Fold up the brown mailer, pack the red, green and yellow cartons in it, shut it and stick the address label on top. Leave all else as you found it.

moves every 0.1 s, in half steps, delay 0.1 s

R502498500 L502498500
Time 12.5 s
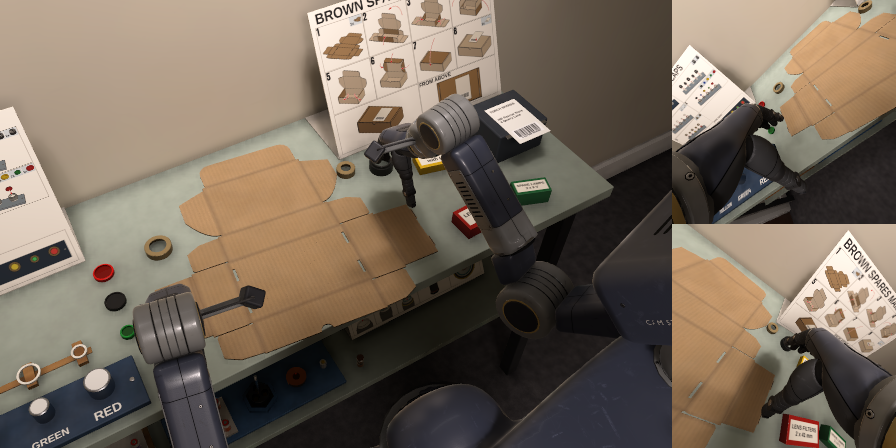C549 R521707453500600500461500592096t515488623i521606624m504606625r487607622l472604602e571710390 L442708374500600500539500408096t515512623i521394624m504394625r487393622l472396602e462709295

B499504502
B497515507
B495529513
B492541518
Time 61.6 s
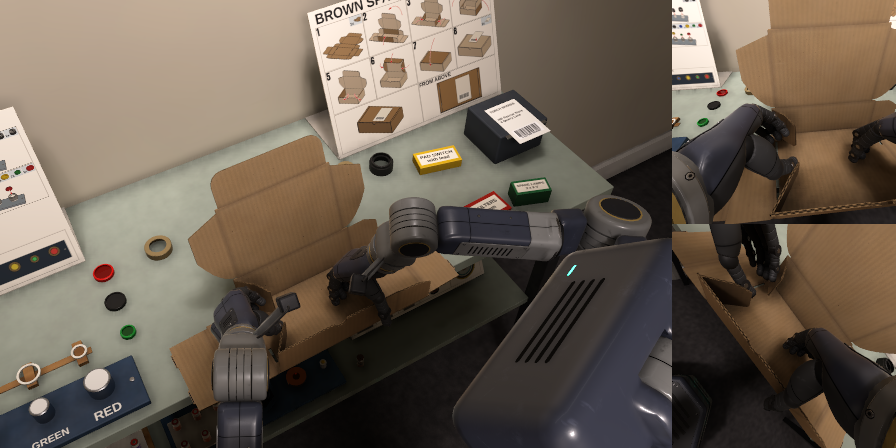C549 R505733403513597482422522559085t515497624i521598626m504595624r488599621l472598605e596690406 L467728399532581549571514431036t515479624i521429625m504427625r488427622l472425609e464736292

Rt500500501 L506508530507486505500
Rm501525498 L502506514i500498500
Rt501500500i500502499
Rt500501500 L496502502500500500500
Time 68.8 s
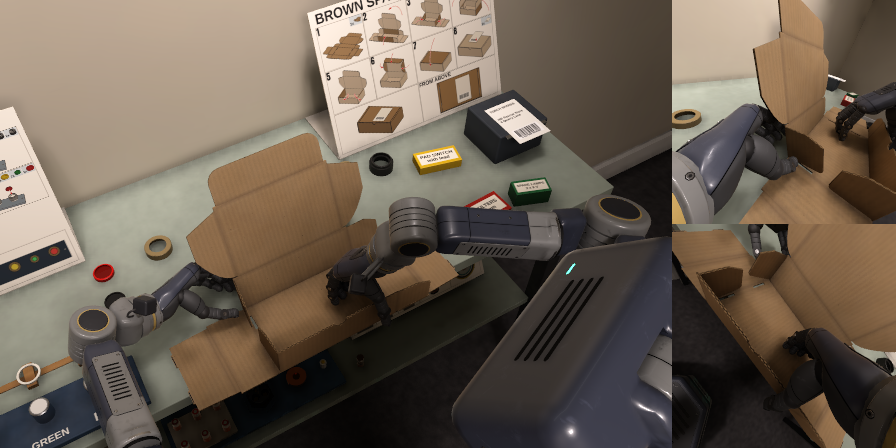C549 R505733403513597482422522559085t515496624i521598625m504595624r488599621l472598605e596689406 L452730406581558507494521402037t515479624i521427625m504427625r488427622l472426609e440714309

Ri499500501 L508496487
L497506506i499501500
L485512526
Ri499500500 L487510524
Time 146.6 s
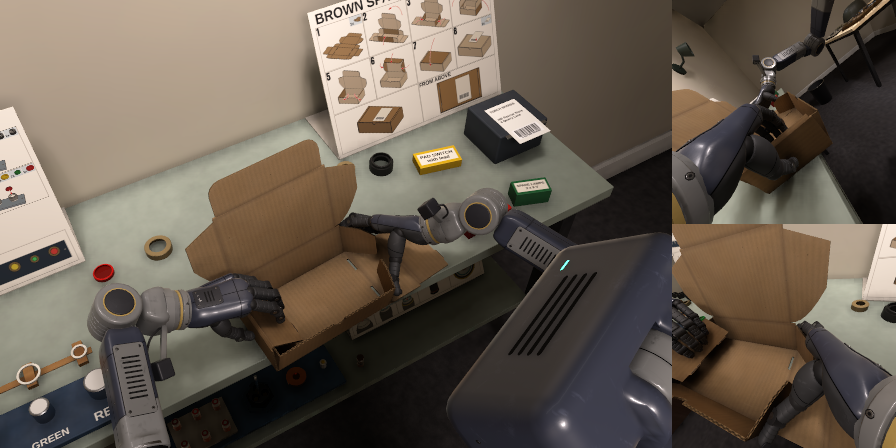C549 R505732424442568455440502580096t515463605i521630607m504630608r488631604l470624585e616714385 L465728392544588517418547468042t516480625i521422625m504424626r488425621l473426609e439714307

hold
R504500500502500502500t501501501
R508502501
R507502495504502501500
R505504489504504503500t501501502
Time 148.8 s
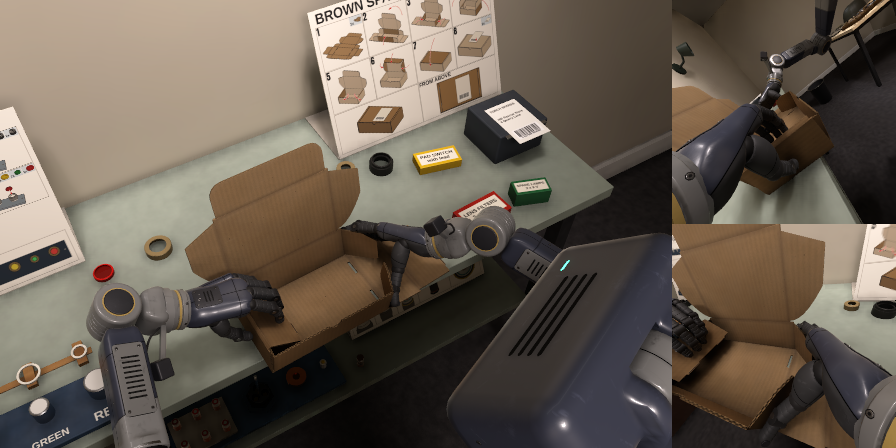C549 R506733421437568463446496584096t514466609i521630607m504622615r488623611l472618592e619718379 L464728392544588517418547468044t515482625i521423625m504424626r488425621l473426609e439714307

R500498500t502503502i500497502r500498501l500499501
Rt502504502i500496503m500499500
R500498498
Rt502505503i500496502r500499501l500499501
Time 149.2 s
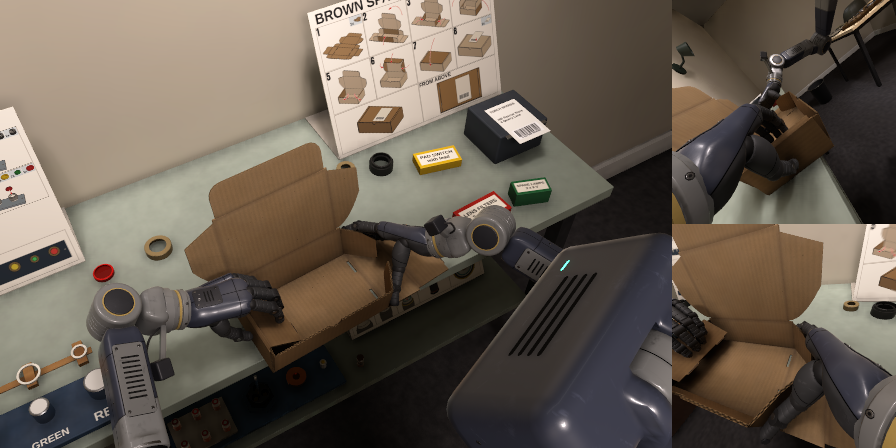C549 R506733422437568463446495584096t513467610i521629608m504621616r488621613l472617592e619718379 L464728392544588517418547468044t515482625i521423625m504424626r488425621l473426609e439714307

Ri500496502
hold
hold
Rt502505503i500497502m500499500
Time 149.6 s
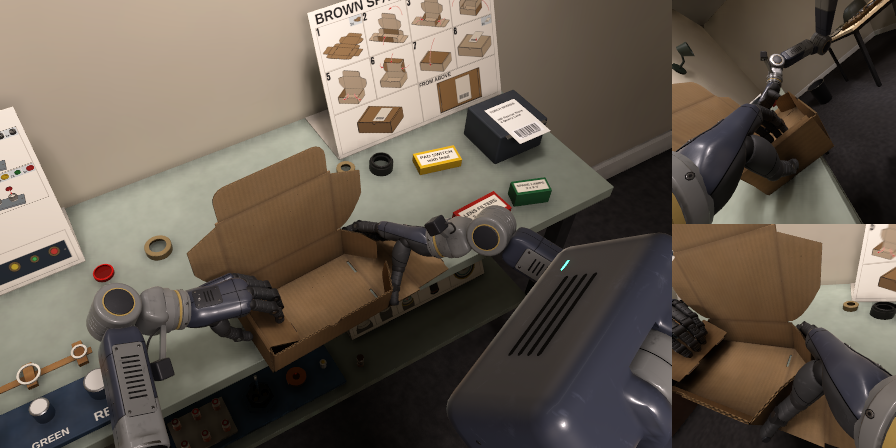C549 R506733422436568463446495584096t513468610i521627609m504621616r488620614l472616593e619718379 L464728392544588517418547468044t515482625i521423625m504424626r488425621l473426609e439714307

R500500500t502507505i500496503m500498501
hold
R500498498t502503502i500498501m500500501
R500498498
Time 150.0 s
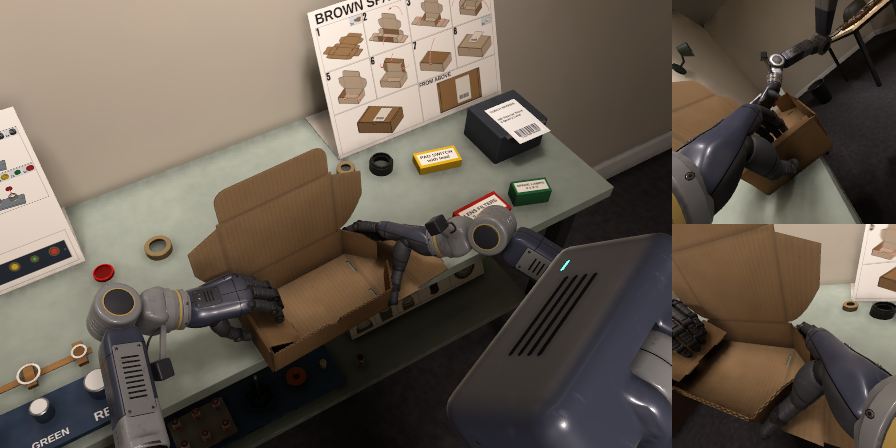C549 R506733422436568463446495584096t513470613i521626610m504619616r488620614l472616593e619718379 L464728392544588517418547468044t515482625i521423625m504424626r488425621l473426609e439714307

Ri500498501
hold
Rt504500500i500497502
hold
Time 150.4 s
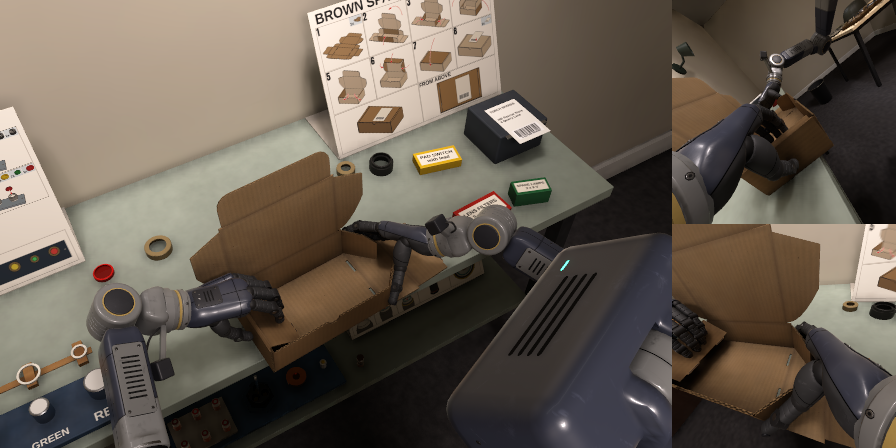C549 R506733422436568463446496584096t512472613i521626610m504620617r488620614l472616593e619718379 L464728392544588517418547468044t515482625i521423625m504424626r488425621l473426609e439714307

hold
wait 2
Rt503499500
Ri500497502
R500498498
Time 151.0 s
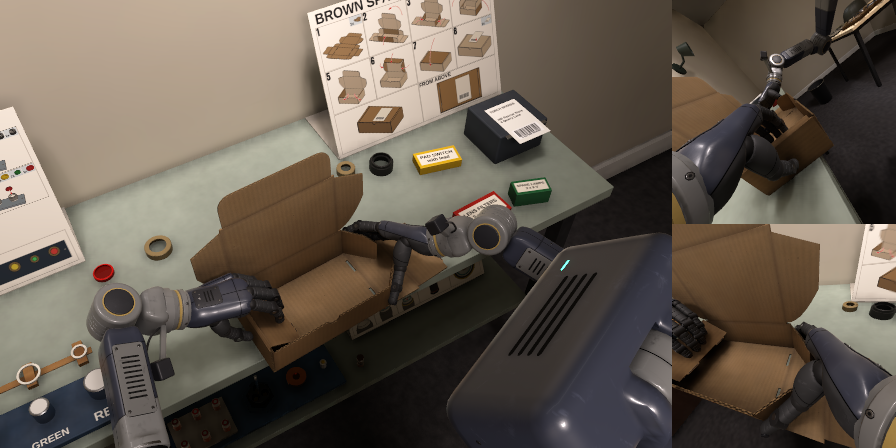C549 R507733422436568463446495584096t513471613i521626610m504620617r488620614l472616593e619718379 L464728392544588517418547468044t515482625i521423625m504424626r488425621l473426609e439714307

Rt503502501i500495503m500497501r500497502l500498502 Lt500495499
hold
Rm500498501
hold
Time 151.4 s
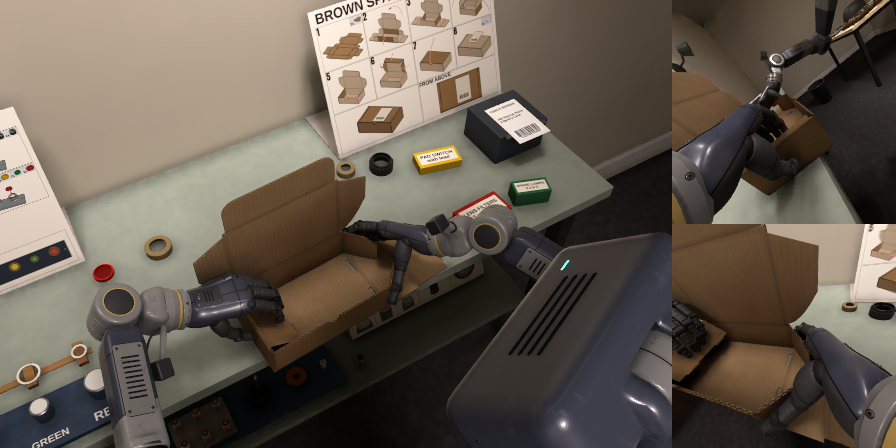C549 R507733422436568463446495584096t513472614i521624611m504618617r488617615l472614595e619718379 L464728392544588517418547468044t515482624i521423625m504424626r488425621l473426609e439714307

hold
L506502499495494511500t500492499i500501500m500501499
L508506501491486521500t500489499i500503500m500502499r500501500
L506508501491490525500
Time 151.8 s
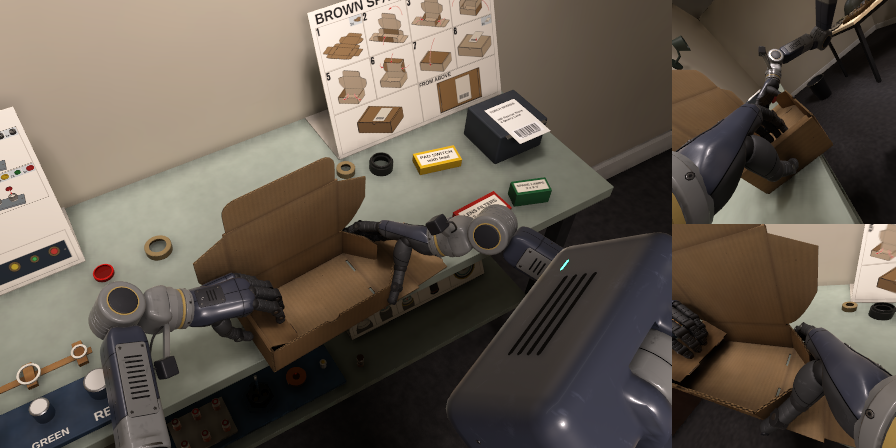C549 R507733422436568463446495584096t513473614i521624611m504618618r488617616l472614595e619718379 L465728392536592516416539462042t515481624i521423625m504425625r488425621l473426609e439714306

L506510501489496526500i500503500
R498500498 L506510501489500522500
L506510501490500519500t501492499i500503500m500501500r500501500
Rt502501500i500497502m500498501 L504508500492500517500t501491499e489482509
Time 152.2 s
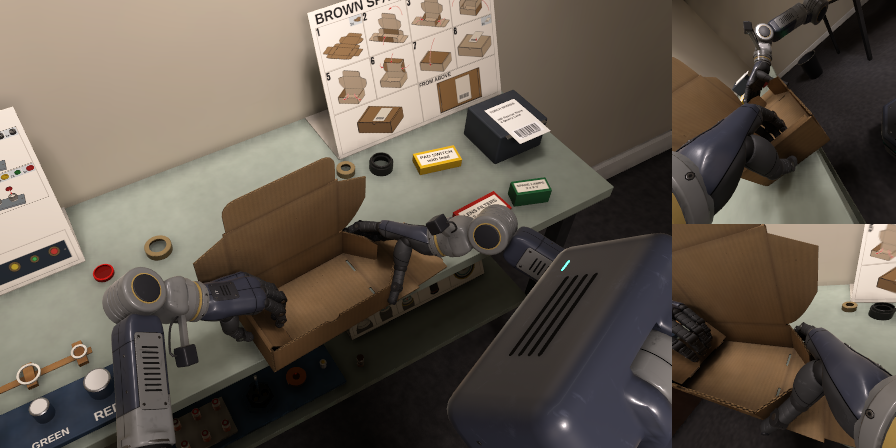C549 R507733422436568463446495584096t513473614i521624611m504618618r488617616l472614595e619718379 L464730392521597510412523458037t515477624i521425625m504426625r488426621l473426609e437711307

L502506498494500515500t501490498i500504499m500502500r500501500l500501500
L500506498495500511500t500489498i500504499m500503500r500501500
L500506498497502508500t500489498i500505499r500501500l500502500
Rt503501501i500495503m500496502r500499501l500498501 L500504498497502506500t500489498i500505500m500503500r500502500
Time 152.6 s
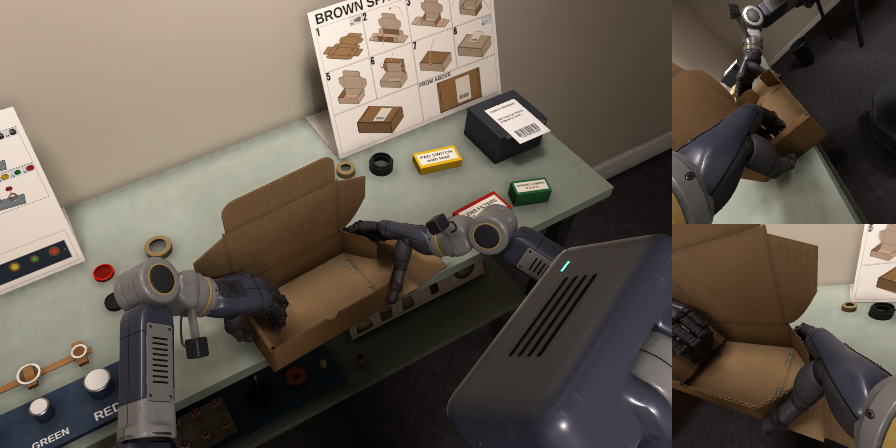C549 R507732422436568463447495584096t513474614i521624612m504618618r488617616l472614595e619718379 L464731392511599505410512457030t515473624i521428624m504428625r488427621l473427609e435708309

L500504498499500504500t500488497i500506499l500502500
L498504498499500504500t501487497i500507499m500503499r500502500l500502500
L498504498t501486496i499507498m500503499r500502500l500502500
L498502496i499507499l500502500
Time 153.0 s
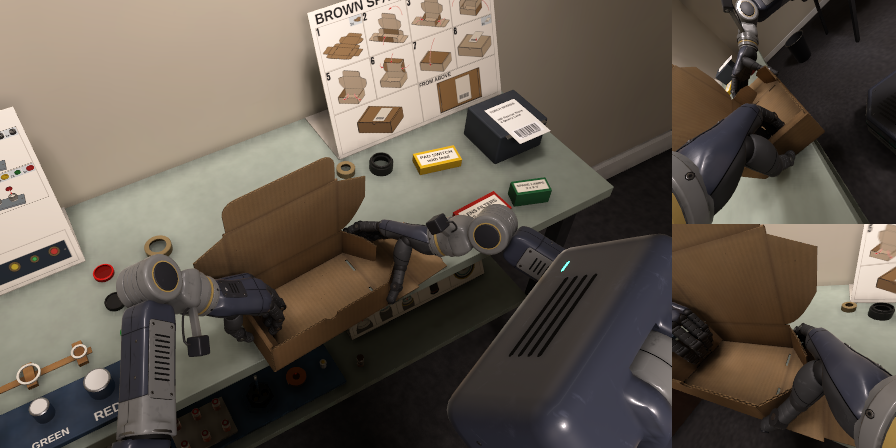C549 R507732422436568464447495584096t513474615i520623612m504616619r488616616l472612596e619718379 L462732391507600503410507458020t516468623i521433624m504432624r488430621l473430609e435707309

L498502496500500500500t500487496i500506499m500503500r500502500l500502500
L498500496t500487497i500506499m500503500r500502500
L498498496t501487496i500506498r500502500l500502500
L500496498t501487496i500507498m500503499r500503499l500502500
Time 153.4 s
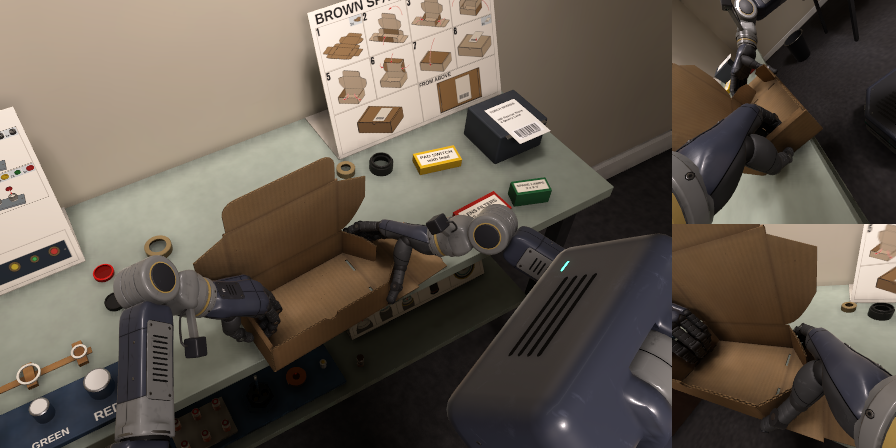C549 R507732422436568464447495584096t513474615i520623612m504616619r488616616l472612596e619718379 L461732391506600503410507458012t515462622i521436624m504435624r488432621l473432609e435707309

L502494500t501487495i500509497m500504499l500503500
Rt501501501m501498501 L504492500t501486495r500502500
L504492498t501485495i499509498m500503500l500502500
Lt501483494i499509498r500501500
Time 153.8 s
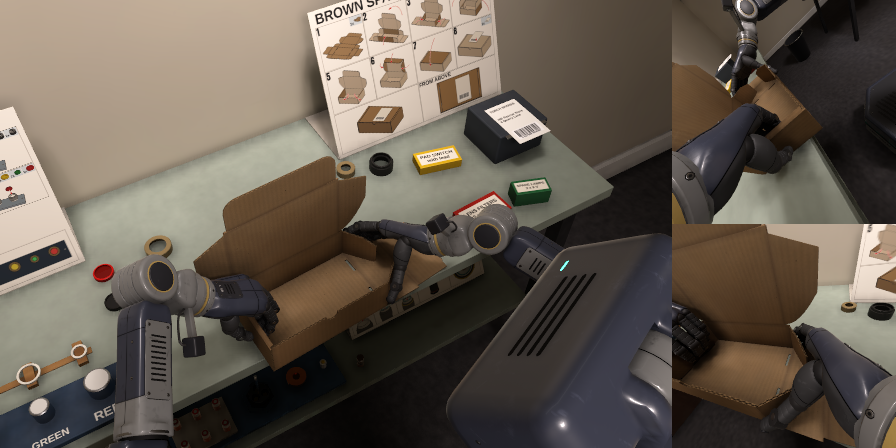C549 R507732422436568464447495584096t513475615i520623612m504616619r488616616l472612596e619718379 L461731390506600503410507457007t515461622i521438623m504439623r488435621l473435609e434707309

L502496500t502482493i499511497m500503499r500502500l500502500
L502496500t502480492i500513496m500505499r500503499l500502500
L502496498t502480491i500514495m500506498l500502500
L502498498t502479491i500514495r500502500l500502500
